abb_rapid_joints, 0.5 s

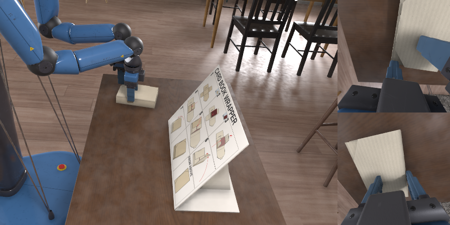R joints -36 17 81 7 -93 37, 455 86 42, 1 15 -99, -1 -99 -15, 60. L joints -10 -6 110 -2 -104 7, 391 168 44, 1 4 -100, -4 -100 -4, 0. Torso joints 728. Base. Camera 632 -1012 749, -1 82 -58, 99 9 11
T_ROB_R: MoveAbsJ [-35.7,17.2,80.6,6.8,-92.6,36.8], vmax, fine, tool0;
T_ROB_R: g_MoveTo 60.5;
T_ROB_L: MoveAbsJ [-10.1,-6.2,109.9,-2.1,-103.6,7.3], vmax, fine, tool0;
T_ROB_L: g_MoveTo 0.0;
Set_torso [727.6];
Set_base [0.0,0.0,0.0];

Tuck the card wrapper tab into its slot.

T_ROB_R: MoveAbsJ [-35.1,17.2,79.5,7.9,-91.1,36.2], vmax, fine, tool0;
T_ROB_R: g_MoveTo 60.3;
T_ROB_L: MoveAbsJ [-9.8,-5.9,108.4,-1.8,-102.8,7.0], vmax, fine, tool0;
T_ROB_L: g_MoveTo 0.2;
